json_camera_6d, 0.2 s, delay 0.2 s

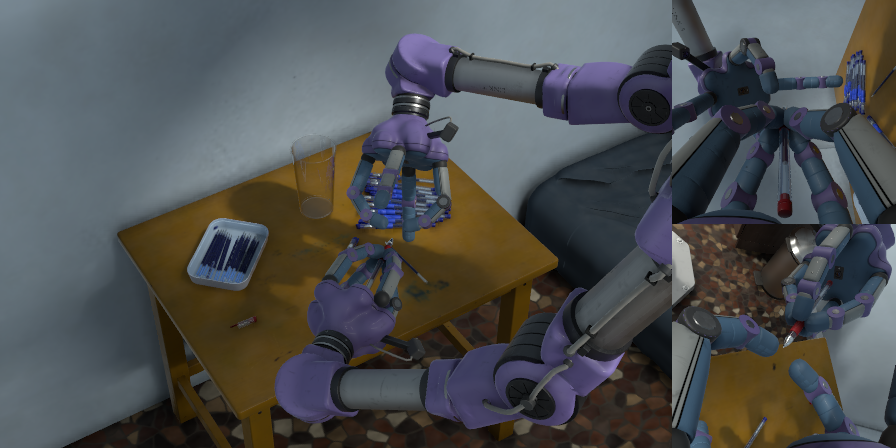R 92 8 1750, -14 98 -16, -97 -10 22, 22, tips 0 -21 163, 144 0 160, 0 21 163, -146 0 157. L 71 56 1716, 39 -64 66, 64 71 30, 4, tips 0 11 178, 11 0 179, 0 -12 178, -12 0 178. Camera 1420, -3 -73 -68
{"right": {"position": [0.092, 0.008, 1.750], "rotation": [-0.200, -0.187, -0.962, -0.970, -0.103, 0.222], "gripper": 0.022, "thumb": [0.000, -0.021, 0.163], "index": [0.144, 0.000, 0.160], "middle": [0.000, 0.021, 0.163], "ring": [-0.146, 0.000, 0.157]}, "left": {"position": [0.071, 0.056, 1.716], "rotation": [0.657, -0.308, -0.689, 0.643, 0.706, 0.298], "gripper": 0.004, "thumb": [0.000, 0.011, 0.178], "index": [0.011, 0.000, 0.179], "middle": [0.000, -0.012, 0.178], "ring": [-0.012, 0.000, 0.178]}}

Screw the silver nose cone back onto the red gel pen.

{"right": {"position": [0.082, 0.017, 1.751], "rotation": [-0.439, -0.046, -0.897, -0.895, -0.070, 0.441], "gripper": 0.022, "thumb": [0.000, -0.021, 0.163], "index": [0.147, 0.000, 0.157], "middle": [0.000, 0.021, 0.163], "ring": [-0.146, 0.000, 0.157]}, "left": {"position": [0.062, 0.060, 1.717], "rotation": [0.655, -0.333, -0.678, 0.625, 0.744, 0.238], "gripper": 0.000, "thumb": [-0.004, -0.009, 0.165], "index": [-0.019, 0.001, 0.157], "middle": [0.000, 0.015, 0.159], "ring": [0.018, 0.000, 0.157]}}
